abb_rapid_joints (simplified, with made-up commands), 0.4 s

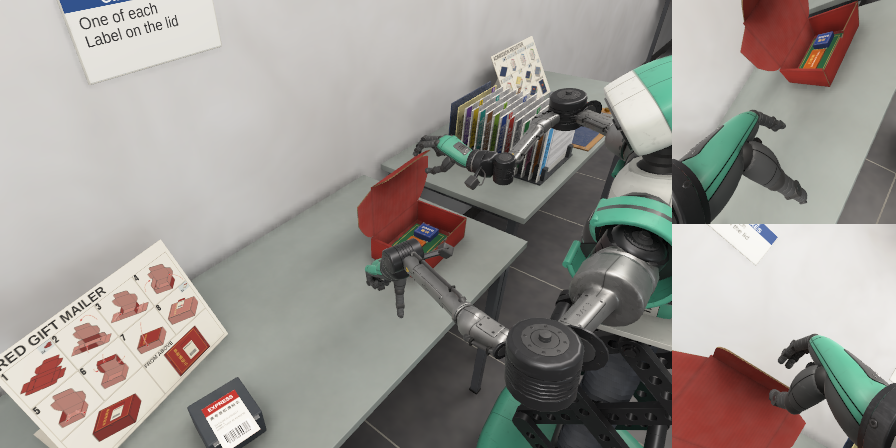R joints 98 38 -100 124 -2 -91 98, 562 -61 308, 78 -7 -62, 62 -5 79, 42, tips 15 18 124, 24 76 125, 6 76 125, -10 39 65, -22 39 59. L joints 108 85 -109 117 93 -50 -10, 452 299 149, -4 4 -100, -78 62 6, 96, tips 15 12 123, 24 -101 126, 7 -107 125, -10 -40 66, -21 -39 59. Torso joints 252. Base. Camera 62 977 930, 50 -63 -59, -81 -59 -6
T_ROB_R: MoveAbsJ [98.4,37.9,-99.7,123.6,-2.3,-90.9,97.9], v10, fine, tool0;
T_ROB_R: g_MoveTo 42.3;
T_ROB_R: Set_thumb [15.1,18.4,124.3];
T_ROB_R: Set_index [23.8,75.7,125.2];
T_ROB_R: Set_middle [6.5,75.8,125.1];
T_ROB_R: Set_ring [-9.9,39.4,64.5];
T_ROB_R: Set_little [-21.5,39.1,58.9];
T_ROB_L: MoveAbsJ [108.3,85.5,-109.2,116.6,92.5,-49.6,-9.8], v10, fine, tool0;
T_ROB_L: g_MoveTo 96.0;
T_ROB_L: Set_thumb [14.6,12.1,123.0];
T_ROB_L: Set_index [23.5,-101.5,125.7];
T_ROB_L: Set_middle [6.7,-106.6,125.2];
T_ROB_L: Set_ring [-9.8,-40.0,66.3];
T_ROB_L: Set_little [-21.5,-38.6,59.5];
Set_torso [252.2];
Set_base [0.0,0.0,0.0];

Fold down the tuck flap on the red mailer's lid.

T_ROB_R: MoveAbsJ [98.9,38.1,-98.2,122.8,1.2,-89.5,96.5], v20, fine, tool0;
T_ROB_R: g_MoveTo 47.3;
T_ROB_R: Set_thumb [15.2,16.3,124.3];
T_ROB_R: Set_index [23.8,77.4,125.3];
T_ROB_R: Set_middle [6.4,77.4,125.1];
T_ROB_R: Set_ring [-10.0,40.3,65.9];
T_ROB_R: Set_little [-21.5,39.3,59.2];
T_ROB_L: MoveAbsJ [108.4,85.5,-109.2,116.6,92.5,-49.6,-9.8], v10, fine, tool0;
T_ROB_L: Set_thumb [14.7,11.5,123.1];
T_ROB_L: Set_index [23.6,-105.4,124.3];
T_ROB_L: Set_middle [6.7,-106.7,125.2];
T_ROB_L: Set_ring [-9.7,-40.5,66.2];
T_ROB_L: Set_little [-21.4,-38.6,59.4];
